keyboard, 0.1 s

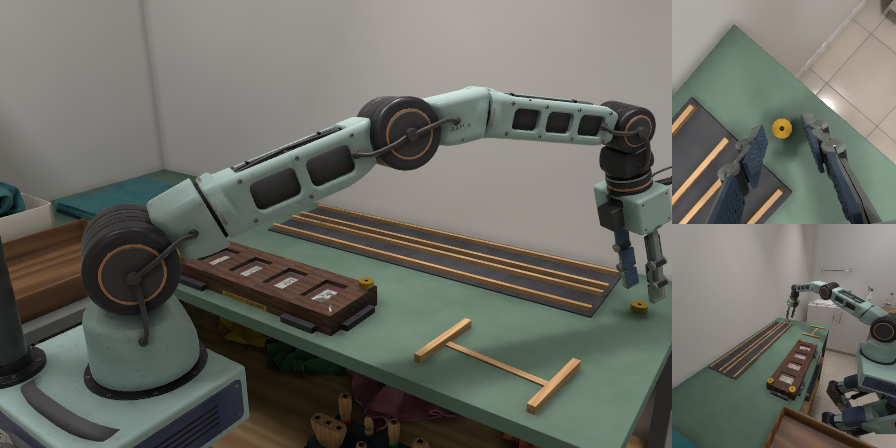R 490 454 908, 30 95 11, 32 1 -95, 45. Base. Camera 512, -1 35 94, 100 3 0

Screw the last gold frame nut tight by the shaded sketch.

> f5 w2
